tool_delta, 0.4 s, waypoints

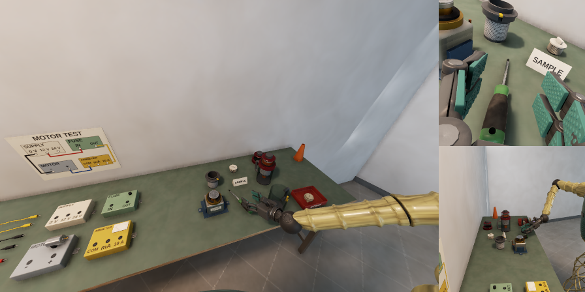R 162 676 499, -56 35 75, 80 0 60, 67. Base. Camera 1618, 0 56 83, 100 0 0

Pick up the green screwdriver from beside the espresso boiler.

R447497539500500500484
